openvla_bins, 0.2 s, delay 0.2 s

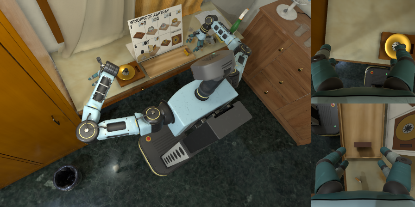R 277 -439 1380, -42 52 74, -50 -82 28, 76, tips 19 -46 131, 19 46 131, -19 45 131, -19 -46 131. L -303 -162 1069, -40 -1 92, 79 -50 34, 112, tips 19 77 125, 19 -77 125, -19 -77 124, -19 77 125. Base. Camera 1903, 13 -40 -91

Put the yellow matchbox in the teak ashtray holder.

124 135 139 128 127 126 174 128 128 128 128 128 128 128 128 128 128 128 128 128 128 128 128 128 128 254 128 128 128 128 128 128 128 128 128 128 128 128 128 128 128
